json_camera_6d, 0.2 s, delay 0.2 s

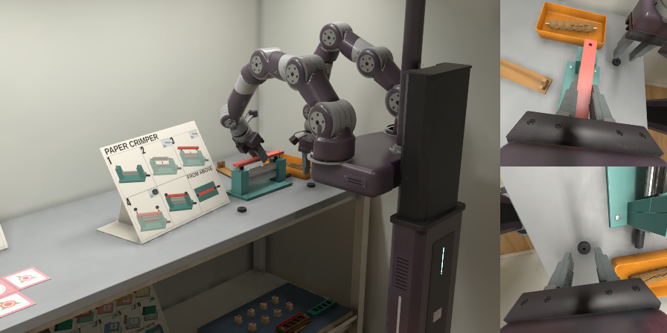R 221 20 2346, -1 95 30, -71 -22 67, 41. L 37 -34 2304, 46 59 67, 71 21 -67, 25. Base. Camera 777, 0 -95 -30
{"right": {"position": [0.221, 0.020, 2.346], "rotation": [-0.701, 0.204, -0.683, -0.713, -0.215, 0.667], "gripper": 0.041}, "left": {"position": [0.037, -0.034, 2.304], "rotation": [0.533, -0.781, 0.326, 0.712, 0.206, -0.671], "gripper": 0.025}, "base": [0.000, 0.000, 0.000]}

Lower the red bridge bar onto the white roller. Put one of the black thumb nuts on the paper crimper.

{"right": {"position": [0.220, 0.021, 2.346], "rotation": [-0.701, 0.205, -0.683, -0.713, -0.215, 0.667], "gripper": 0.041}, "left": {"position": [0.036, -0.026, 2.306], "rotation": [0.536, -0.780, 0.324, 0.709, 0.206, -0.675], "gripper": 0.000}, "base": [0.000, 0.000, 0.000]}
